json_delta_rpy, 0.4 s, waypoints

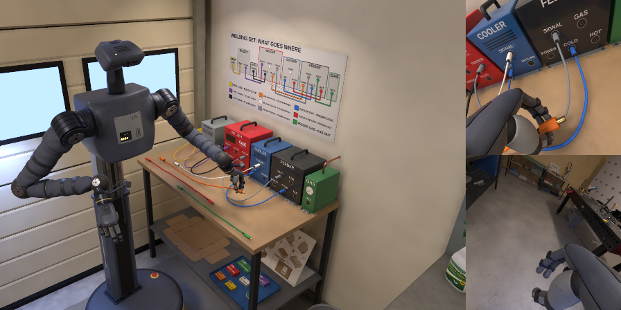R 289 -201 985, 16 10 -98, 86 -50 9, 23, tips 15 28 124, 24 66 126, 6 66 125, -10 41 66, -22 39 60. L 300 498 906, 19 -7 -98, 17 -98 10, 15, tips 14 -31 124, 24 -60 125, 6 -61 125, -10 -43 56, -22 -42 51. Base. Camera 1409 -786 1938, -60 67 -44, 73 68 3

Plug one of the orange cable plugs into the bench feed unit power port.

{"right": {"position": {"x": 0.1, "y": 0.0, "z": -0.3}, "thumb": {"thumb_x": 0.1, "thumb_y": 0.1, "thumb_z": 0.0}, "index": {"index_x": 0.0, "index_y": -0.3, "index_z": 0.0}, "middle": {"middle_x": 0.5, "middle_y": 0.0, "middle_z": 0.0}, "ring": {"ring_x": 0.0, "ring_y": 0.2, "ring_z": -0.6}, "little": {"little_x": 0.2, "little_y": 0.0, "little_z": 0.1}}, "left": {"position": {"x": 14.6, "y": 51.5, "z": -2.8}, "rotation": {"roll": -6.6, "pitch": -1.1, "yaw": 25.5}, "grip": 0.00, "thumb": {"thumb_x": 1.9, "thumb_y": -14.4, "thumb_z": -4.1}, "index": {"index_x": -1.6, "index_y": 7.1, "index_z": -2.0}, "middle": {"middle_x": -0.7, "middle_y": 6.6, "middle_z": -2.7}, "ring": {"ring_x": -0.1, "ring_y": -0.2, "ring_z": -0.2}, "little": {"little_x": 0.3, "little_y": -0.1, "little_z": 0.2}}}
